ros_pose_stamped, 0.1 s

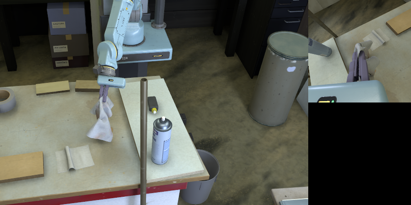R 740 -212 1064, 79 -25 -56, -30 -95 1, 2. Base. Camera 1818 -280 2034, -72 18 -67, 19 98 6
pose: {position: {x: 0.7400, y: -0.2118, z: 1.0643}, orientation: {x: 0.872, y: -0.132, z: 0.466, w: 0.074}}
gripper: {position: 0.0022}
base: {forward: 0.0000, left: 0.0000, turn_left: 0.000}

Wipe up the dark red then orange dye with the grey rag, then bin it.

gripper: {position: 0.0000}
